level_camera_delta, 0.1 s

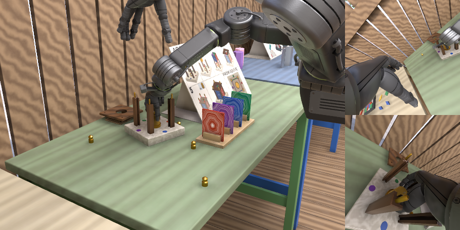R -67 432 1114, 2 100 4, -42 -3 91, 47, tips 13 9 105, 20 69 105, 5 69 106, -8 34 52, -19 34 48. L -51 118 759, 0 100 0, 84 0 -54, 81, tips 13 10 103, 18 -89 104, 3 -90 105, -11 -90 102, -24 -88 86. Base. Camera 502, 0 36 93, 100 1 0

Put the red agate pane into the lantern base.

R500497501t500500500i500499500m500500500r500500502l501500501 L500500500
